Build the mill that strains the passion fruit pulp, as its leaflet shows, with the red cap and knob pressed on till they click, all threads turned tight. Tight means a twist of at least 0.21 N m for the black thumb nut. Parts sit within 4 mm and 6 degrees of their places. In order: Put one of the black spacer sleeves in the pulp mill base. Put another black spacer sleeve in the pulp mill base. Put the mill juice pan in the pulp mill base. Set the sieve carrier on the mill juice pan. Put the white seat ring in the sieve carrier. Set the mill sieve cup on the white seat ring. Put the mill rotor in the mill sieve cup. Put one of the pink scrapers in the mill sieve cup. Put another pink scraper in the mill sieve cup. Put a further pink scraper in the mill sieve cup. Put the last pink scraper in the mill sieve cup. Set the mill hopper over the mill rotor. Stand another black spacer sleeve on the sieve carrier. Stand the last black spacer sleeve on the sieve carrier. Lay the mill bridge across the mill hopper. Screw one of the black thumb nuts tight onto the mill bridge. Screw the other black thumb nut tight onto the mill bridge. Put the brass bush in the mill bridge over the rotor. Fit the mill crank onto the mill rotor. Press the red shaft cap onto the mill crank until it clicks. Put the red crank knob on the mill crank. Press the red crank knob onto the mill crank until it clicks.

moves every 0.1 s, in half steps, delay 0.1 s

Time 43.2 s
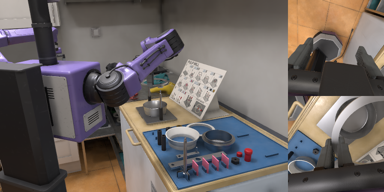C519 R504597568500600500533500594014e523531487 L366576597500600500593500537094e310526535

R498510501
R496520501503500501500
R496526501
R498526501
R500528500
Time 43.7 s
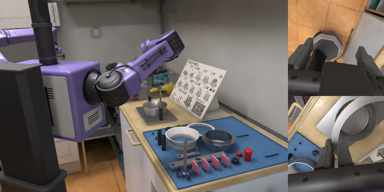C519 R504600568499600501533500594014e523532487 L366576597500600500593500537094e310526535

R500530500
R500530500
R500530500
R499540498
R499558498
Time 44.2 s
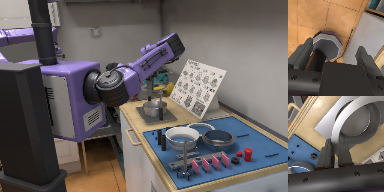C519 R504606568500600502533498594014e524535488 L366576597500600500593500537094e310526535

R500576500
R499580503
R498574501
R498568501
R498554501
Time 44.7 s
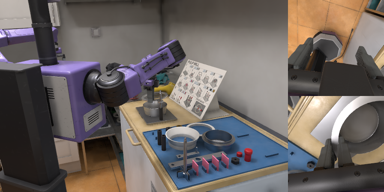C519 R504620568499600501533500594014e525541490 L366576597500600500593500537094e310526535

R498540501
R498520501
hold
hold
hold
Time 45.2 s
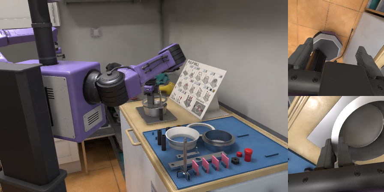C519 R504627568499600502534498594014e526544490 L366576597500600500593500537094e310526535

hold
hold
R498502501498498501512
hold
hold
R502498499497500499500
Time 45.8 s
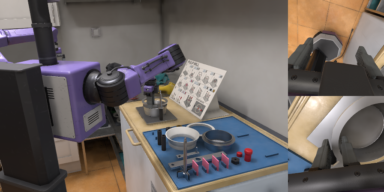C519 R504627568499600501533499594026e525545491 L366576597500600500593500537094e310526535

R501498497
hold
R500500500500500500500
hold
R500500500
hold
R500496500500500500504
